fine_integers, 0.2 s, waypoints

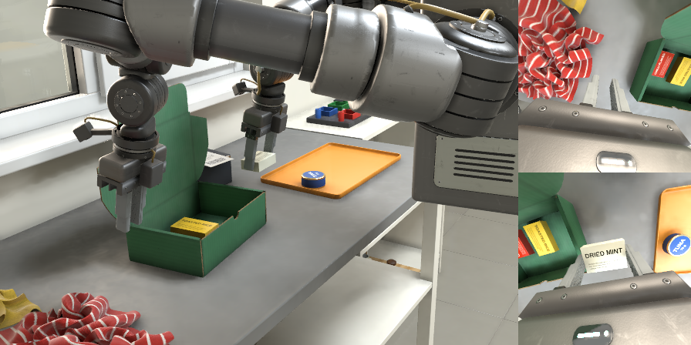R 550 -189 124, 21 -2 -98, -6 -100 1, 69. L 564 234 153, 21 0 -98, 0 -100 0, 21. Base. Camera -43 932 547, 44 -83 -34, -89 -45 -4
54951,-18874,12434,31082,-979,3287,6927,56371,23363,15286,-31228,-33,-3343,2128,0,0,0

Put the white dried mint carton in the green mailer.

55023,-3606,12148,31047,-1417,3321,6643,56376,23380,15232,-31235,-32,-3345,2128,1,0,-6
